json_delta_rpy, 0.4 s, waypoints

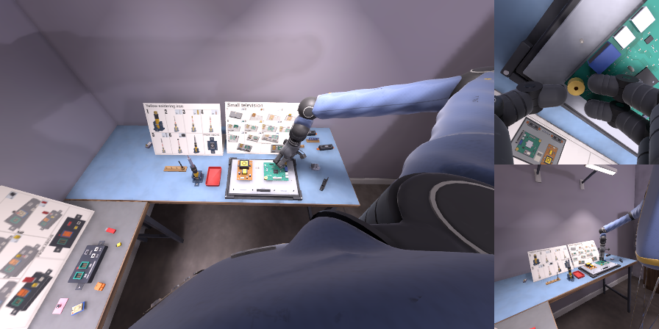R 558 -434 822, 7 7 -100, -27 96 4, 19, tips 0 -22 159, 15 21 160, -15 20 160. Base. Head -22 54. Camera 122 -36 1577, 54 -22 -81, -37 -93 0

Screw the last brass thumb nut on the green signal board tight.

{"arm": {"position": {"x": -1.0, "y": -0.3, "z": -1.6}, "rotation": {"roll": 0.0, "pitch": 0.0, "yaw": -0.2}, "grip": 0.06, "thumb": {"thumb_x": 0.0, "thumb_y": 5.0, "thumb_z": 0.0}, "index": {"index_x": 0.0, "index_y": -5.0, "index_z": 0.0}, "middle": {"middle_x": 0.0, "middle_y": -5.0, "middle_z": 0.0}}, "base": {"forward": -0.1, "left": 0.0, "turn_left": 0.0}}
